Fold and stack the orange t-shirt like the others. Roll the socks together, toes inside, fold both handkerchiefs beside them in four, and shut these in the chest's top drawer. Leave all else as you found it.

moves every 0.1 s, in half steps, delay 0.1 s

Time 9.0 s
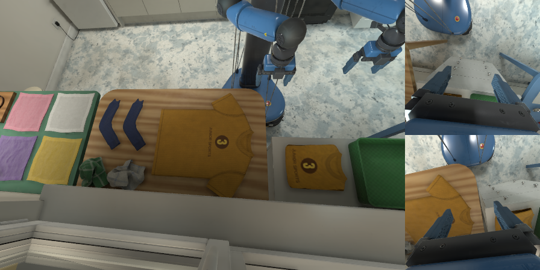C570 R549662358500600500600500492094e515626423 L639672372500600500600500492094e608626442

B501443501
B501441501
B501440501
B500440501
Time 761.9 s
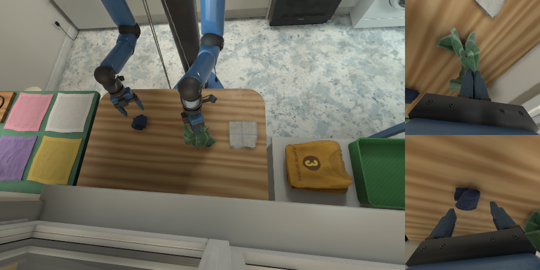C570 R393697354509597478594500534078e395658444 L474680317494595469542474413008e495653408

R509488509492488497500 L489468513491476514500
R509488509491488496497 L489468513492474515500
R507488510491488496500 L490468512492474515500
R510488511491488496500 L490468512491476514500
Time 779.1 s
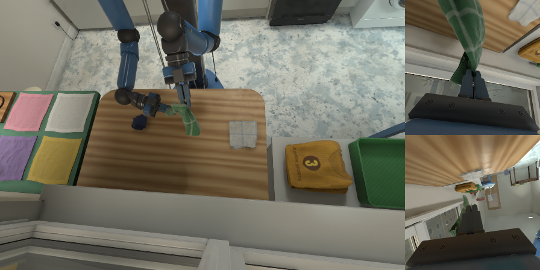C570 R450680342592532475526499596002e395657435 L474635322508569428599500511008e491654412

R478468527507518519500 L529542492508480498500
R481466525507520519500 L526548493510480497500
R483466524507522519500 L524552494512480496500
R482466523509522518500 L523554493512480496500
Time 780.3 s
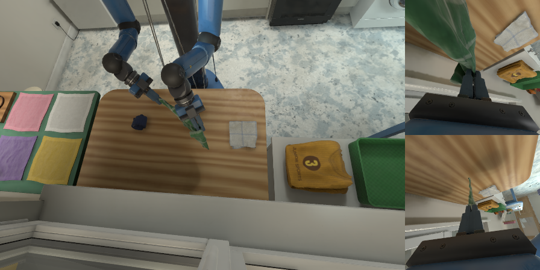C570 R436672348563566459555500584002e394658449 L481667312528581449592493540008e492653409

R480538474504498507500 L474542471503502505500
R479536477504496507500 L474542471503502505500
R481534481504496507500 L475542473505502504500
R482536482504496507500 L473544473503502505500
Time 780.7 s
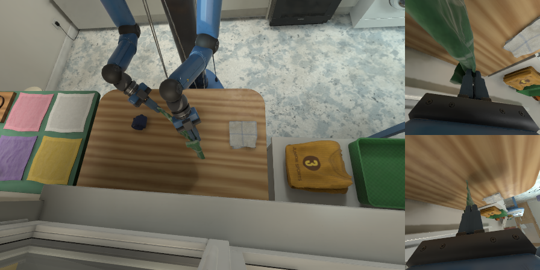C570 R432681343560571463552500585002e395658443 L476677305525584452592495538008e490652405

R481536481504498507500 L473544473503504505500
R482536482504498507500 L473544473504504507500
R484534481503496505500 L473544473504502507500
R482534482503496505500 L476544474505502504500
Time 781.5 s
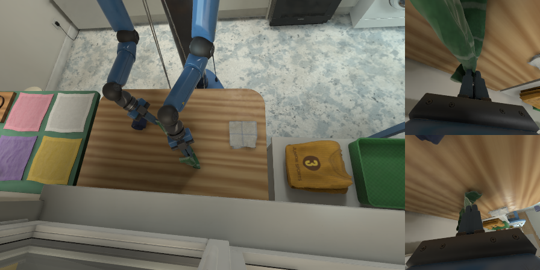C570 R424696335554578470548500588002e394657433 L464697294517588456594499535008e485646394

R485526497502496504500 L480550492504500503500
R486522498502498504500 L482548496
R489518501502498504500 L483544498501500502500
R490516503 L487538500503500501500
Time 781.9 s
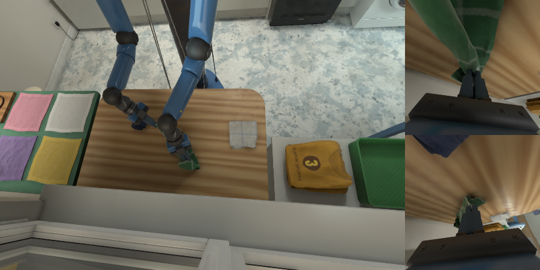C570 R421702334553580473546500589002e394657430 L460708292516589458594500535008e482643390

R492512502499498503500 L490528498
R494510501 L493520499501500502500
L496510500
hold
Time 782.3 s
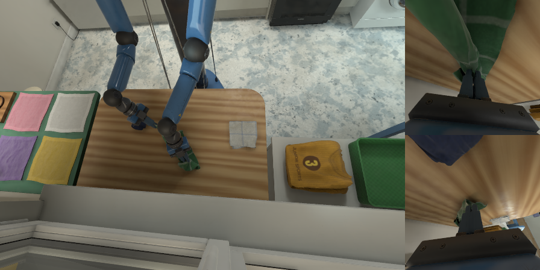C570 R419705335552581473545501589002e394657430 L458714292516590459594500535008e480640386

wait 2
L501500502500500500522
hold
L500500500
hold
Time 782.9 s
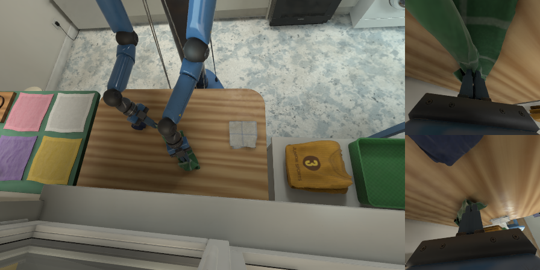C570 R419705335552581473545501589002e394657430 L457714292515590459594500535015e480640386

hold
hold
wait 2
L501494502500502500500
L500488504500502500503
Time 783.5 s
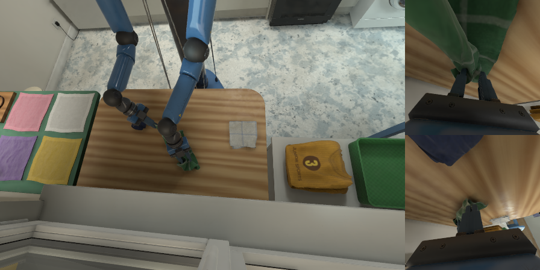C570 R419705335552581473545501589002e394657430 L457714292515590459594500535030e480640386

L500482509500504500500
L499476512500506500505
L500474513500506500500
L498470514500508500506
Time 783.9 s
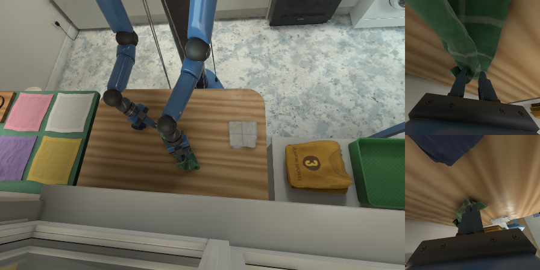C570 R419705335552581473545501589002e394657430 L457711294514590459595500532030e481643390

L500472518500510500500
L498476519502514499500
L499484521504522498500
L500490522504528498500
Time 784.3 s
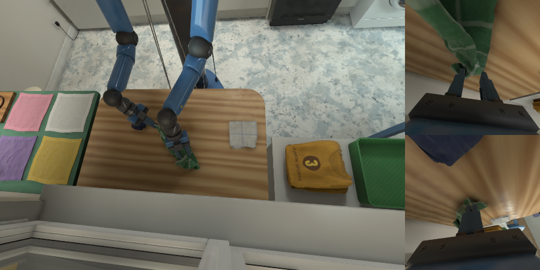C570 R419705335552581473545501589002e394657430 L457705297511590458597500525036e484646395

L499496525504532498500
L498500526505532497500
L499500525505532497500
R500500500 L499500525505532497500
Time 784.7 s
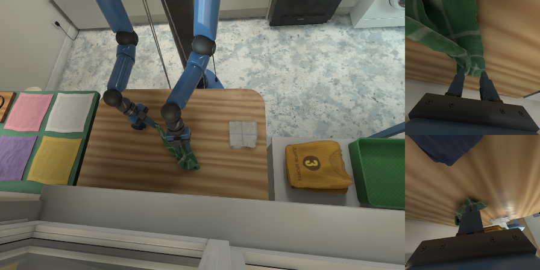C570 R419705335552581473545501589002e394657430 L457703303503591459600498502036e487649400

L499500525505532497500
L500500527505532497500
L499500528504532500500
L499500528504532500500
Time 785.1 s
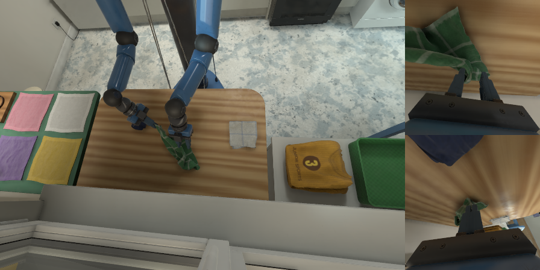C570 R419705335552581473545501589002e394657430 L457703308495593463597496477036e490651404

L499500525505532497500
L500500527505532497500
L500500527505532497500
L499500528505532497500
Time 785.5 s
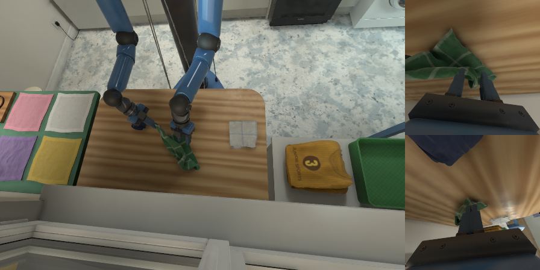C570 R419705335552581473545501589002e394657430 L457703314488594469589496454036e492653407

L499500528505532497500
L500500527506532499500
L500498527506532499500
L500498527505532497500
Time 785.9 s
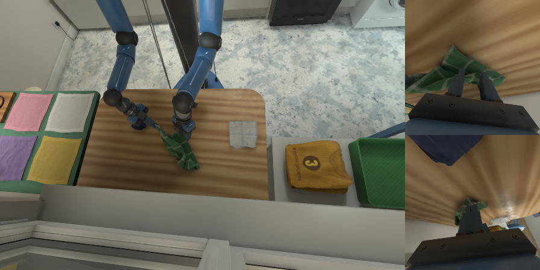C570 R419705335552581473545501589002e394657430 L457704320482596476574497433036e493654409

L500500527504532498500
L502500526504532498500
L501500524505530497500
L501500520505524497500
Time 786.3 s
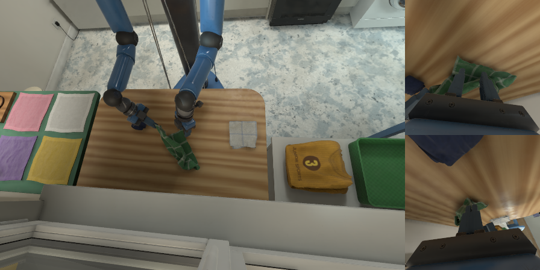C570 R419705335552581473545501589002e394657430 L457703326479596484556498417036e494654411

L500500513502516499500
L501500511502510499500
hold
hold
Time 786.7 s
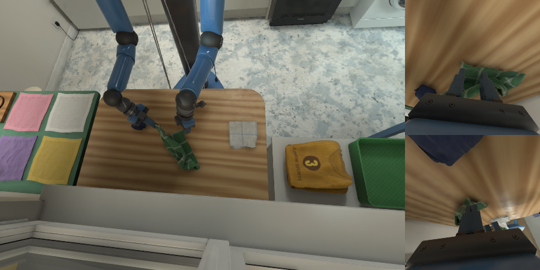C570 R419705335552581473545501589002e394657430 L457704329479597489543500410036e494654411

hold
L496502500500500500497
L494508501501502497500
L489514501503504492500
L484522499505504488500
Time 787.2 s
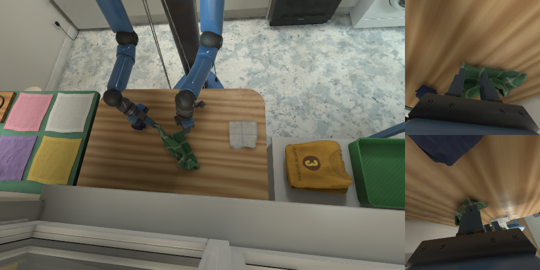C570 R419705335552581473545501589002e394657430 L457704330479597490543500410036e494654411

L479528498506504486500
L474532498508506485500
L475534499507506483500
L475532499507506483494
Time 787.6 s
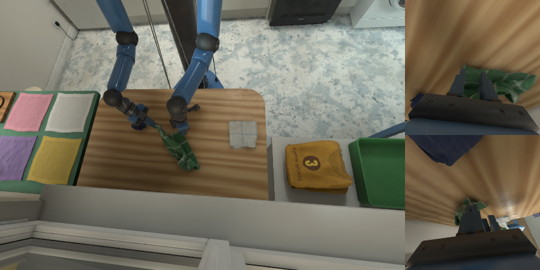C570 R419705335552581473545501589002e394657430 L452710329489599496539500408033e489652406

L479530499505506488500
L486528498504504491500
L493524499502502495500
L497520499
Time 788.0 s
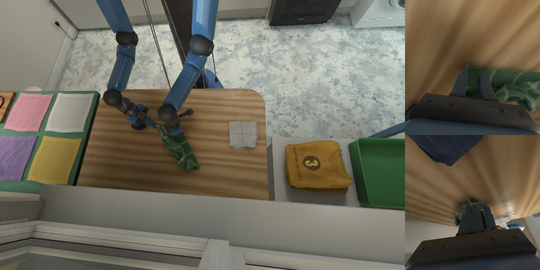C570 R419705335552581473545501589002e394657430 L448718329500600500535500406027e484649400

L500516500
L500512500
L500510500
L500506500
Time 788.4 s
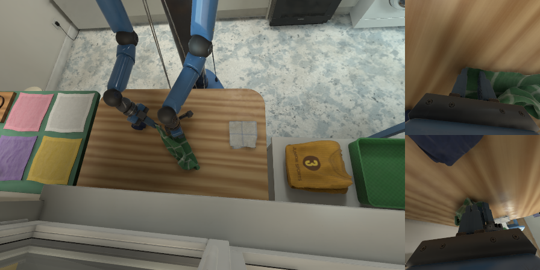C570 R419705335552581473545501589002e394657430 L447721329500600500535500406027e483648399

hold
hold
L500502500500500500495
hold
hold
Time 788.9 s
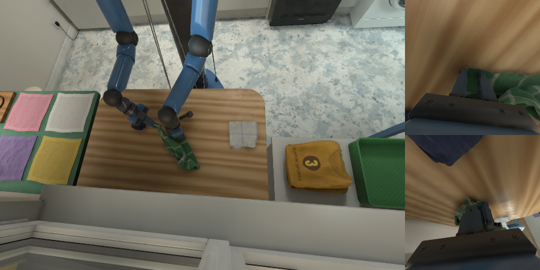C570 R419705335552581473545501589002e394657430 L447722329500600500535500406027e483648399

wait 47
L501502502500500500495
hold
L501502502500500500495
hold
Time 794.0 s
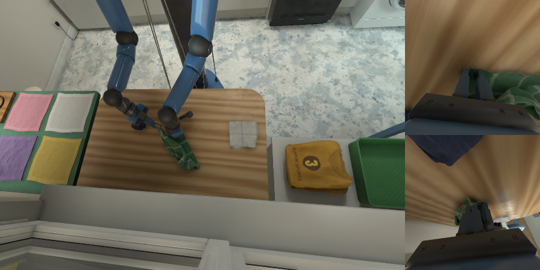C570 R419705335552581473545501589002e394657430 L447722329500600500535500406017e483648399

L501502502502500499497
hold
L501502502500500500497
hold
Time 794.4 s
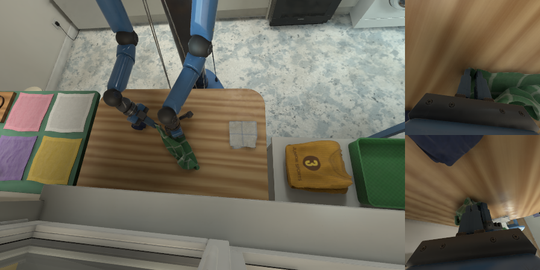C570 R419705335552581473545501589002e394657430 L447722329500600500535500406011e483648398

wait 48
L500502500500500500497
hold
hold
hold
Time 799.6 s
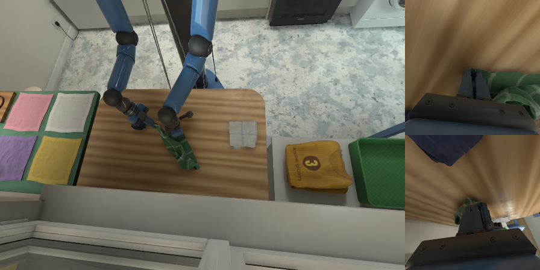C570 R419705335552581473545501589002e394657430 L447722329500600500535500406009e483648399

L501502502502500499497
hold
L501502502500500500500
hold
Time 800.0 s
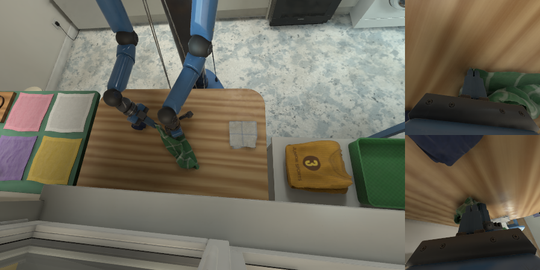C570 R419705335552581473545501589002e394657430 L447722329500600500535500406002e483648398

hold
hold
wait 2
R500496500 L503496501
R497494499501500502500 L507490501498502501500
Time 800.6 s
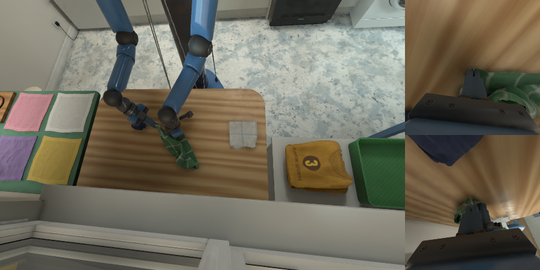C570 R419705335552581473545501589002e394657430 L447722329500600500535500406002e483648399

R496492500500500504500 L510480497494502501500
R496488500498500505500 L512474496494504501500
R495486498497498508500 L517468498492504502500
R494484496497498508500 L519464497489504501500
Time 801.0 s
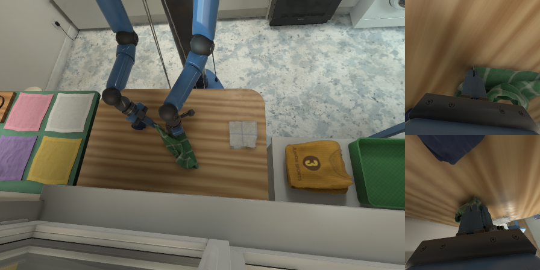C570 R418703335550582473544503590002e394657430 L450717328499600496533497406002e485650401

R495482498497500508500 L519462497491506500500
R493484499497500508500 L518460495491506500500
R494480496497498508500 L521460496489506501500
R496476493498500510500 L524458494489506501500
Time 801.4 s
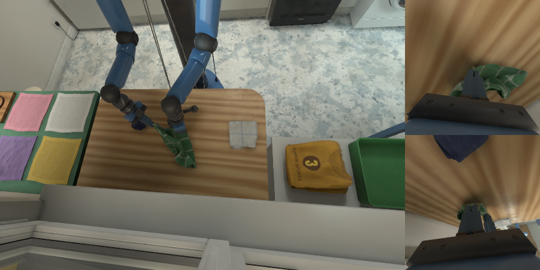C570 R417699334545585472543507590002e394657430 L454709327498599488529489405002e488652406

R502470490493500513500 L527456491488506499500
R503466489489500517500 L528452488486508498500
R506462486487500518500 L530450489483510498500
R509458482487500518500 L532448488482510496500
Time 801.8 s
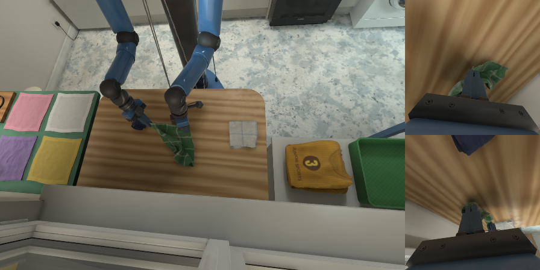C570 R417692332535588467542517589002e395657430 L460699325497598479524480405002e491654410

R509456482488500520500 L532448488482508496500
R509456482488500520500 L531448486483508498500
R511454481487500518500 L531448486483510498500
R511454481487500518500 L533448485482510496500
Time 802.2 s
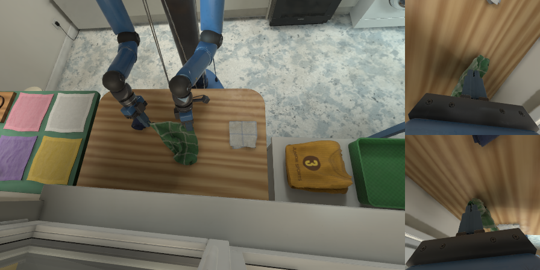C570 R419683328522588458538531587002e396656428 L467687323498594466517467407002e494655414

R508456480487500518500 L530446484482510496500
R507456478487502518500 L527448482483508498500
R506454472486500516500 L523450475483506498500
R508452467486498516500 L519450468486506498500
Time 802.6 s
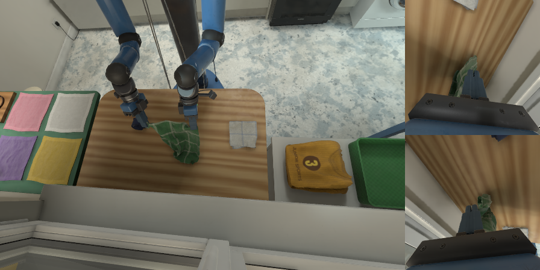C570 R421673323510586449534545583002e399656424 L473675319497589454510454412002e496656416

R505452461487498514500 L512450462488504499500
R504454460486498512500 L510452459488504499500
R504454460484498513500 L509454460488504499500
R505454461486498512500 L508456462487504500500
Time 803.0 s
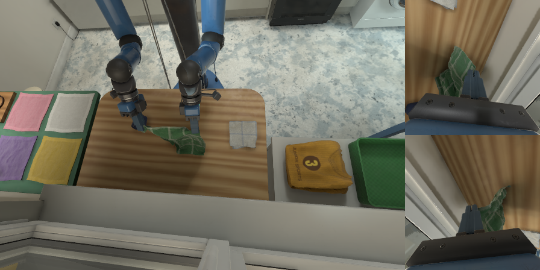C570 R422662314502580441527557578002e402654418 L476665310496584446506446416002e496654411

R503460467488500511500 L508460467488504499500
R503466471489500510500 L508464471490502498500
R504474478493498508500 L504474478493502499500
R502480483496498505500 L502480483
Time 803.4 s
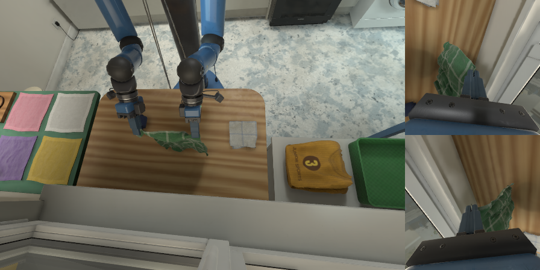C570 R423654307496575434521565573002e404652412 L477656303495579439504440420002e495653405

R501490493496500502500 L503490492498500501500
R499496498 L501496497
hold
hold
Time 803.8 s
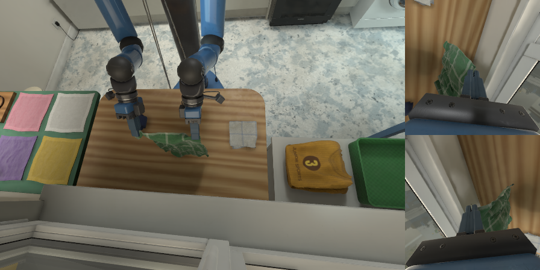C570 R423652305495574433520567572002e405651410 L478655301494579439504439421002e495652403

hold
hold
hold
hold
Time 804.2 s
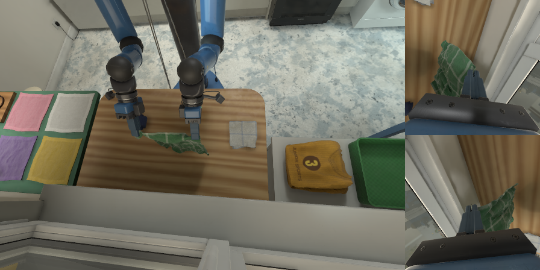C570 R423652306495574433520567572002e405651410 L478655301494579439504439421002e495652403

hold
hold
hold
hold
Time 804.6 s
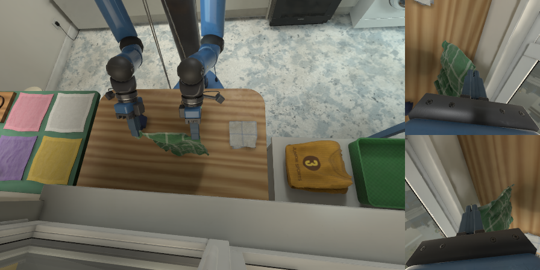C570 R423652306495574433520567572002e405651410 L478655301494579439504439421002e495652403

hold
hold
hold
hold
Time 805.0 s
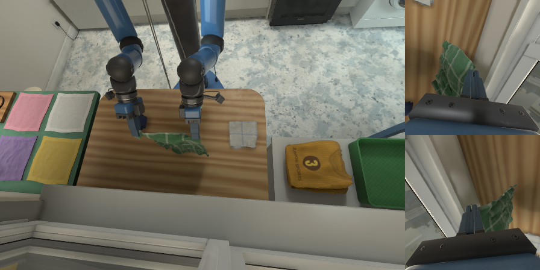C570 R423652306495574433520567572002e405651410 L478655301494579439504439421002e495652403

hold
hold
hold
hold
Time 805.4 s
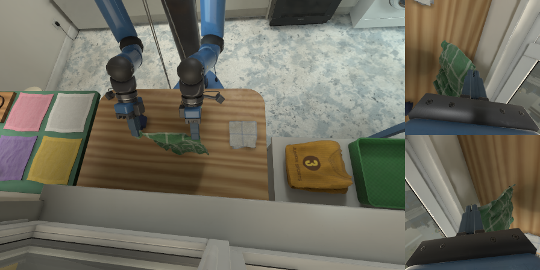C570 R423652306495574433520567572002e405651410 L478655301494579439504439421002e495652403

hold
hold
hold
hold
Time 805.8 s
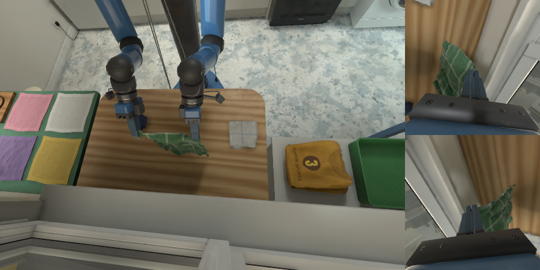C570 R423652306495574433520567572002e405651410 L478655301494579439504439421002e495652403

hold
hold
hold
hold
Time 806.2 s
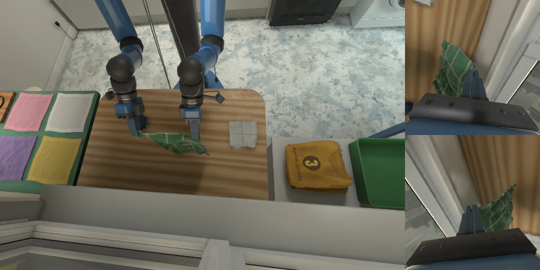C570 R423652306495574433520567572002e405651410 L478655301494579439504439421002e495652403

hold
R499500494 L499502494
R498502483 L498504483
R497504472503498501500 L500504473502502499500
R497506468504496500500 L499506467504502500500
R497508468503496501500 L497510468504502500500
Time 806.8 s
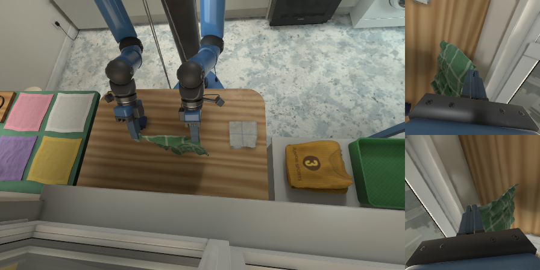C570 R422653302495574433520566572002e405650407 L478655298494579439503439421002e495651401

R495512473504496503500 L497514472503502501500
R497518490504496503500 L499518489502502499500
R499524507504496503500 L501524506504502498500
R502530526504498503500 L501530524504502498500
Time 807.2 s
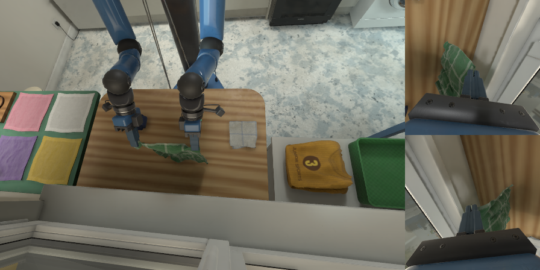C570 R422656297497576435517564575002e405648403 L477659292493581441502441419002e495649396

R503532537504498503500 L503534537504502498500
R504534543504498503500 L503536541504502498500
R502536544504498503500 L501536542504502498500
R502538544504498503500 L502538544506502499500
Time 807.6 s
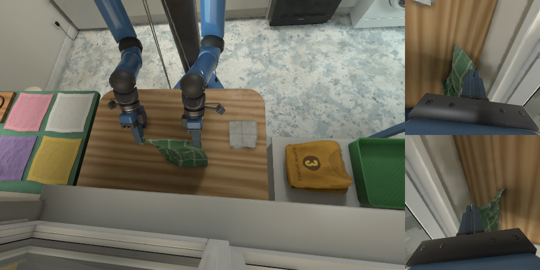C570 R422663304496578438514562577002e404651410 L478666299493583444500444417002e496652403

R503540546504498503500 L504538543508502498500
R503540546505500502500 L503538541508502498500
R502538544505500502500 L503536541509502500500
R502538544504498503500 L503538541509500500500
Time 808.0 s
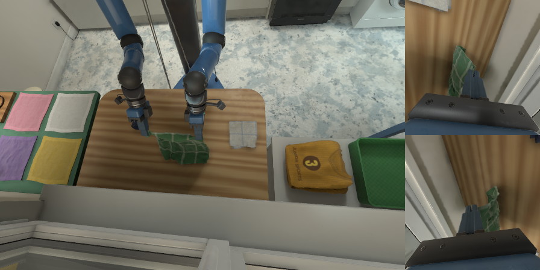C570 R423672314495580440512560579002e403654419 L478675308494585448498448415002e497655411

R502538544504498503500 L504538543508500498500
R502538544504500503500 L502536544508502498500
R503538546504500503500 L503536541508502498500
R505538545 L503538541509502500500
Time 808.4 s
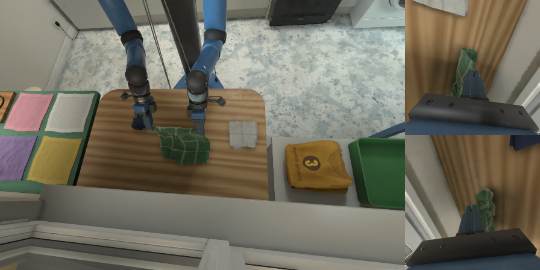C570 R423680323494581442511558581002e400656428 L479683318494589454497454411002e499656419

R504538543503498501500 L503538541511500499500
R502538544505498502500 L503536541510500497500
R502540544506500504500 L503538541513502498500
R502540544504500503500 L502538539514502497500
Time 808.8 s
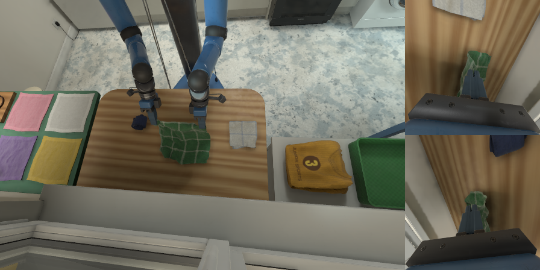C570 R424689333494583444509556582002e398658437 L480691327495592460496460408002e500657425

R502540544504498503500 L502538539514502497500
R502538544505498504500 L502536539514502497500
R504540543505500504500 L502536539514500497500
R504540543504500503500 L502538539516500496500
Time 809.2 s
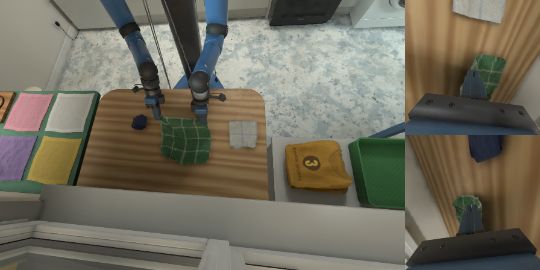C570 R425697342492584447507554584002e394658445 L481700335496595470494470405002e501658429

R503540541504498503500 L502536539517502498500
R501538542504498503500 L503536537515502499500
R500536540506500504500 L504534534514500497500
R502534535505500504500 L502530530516500496500
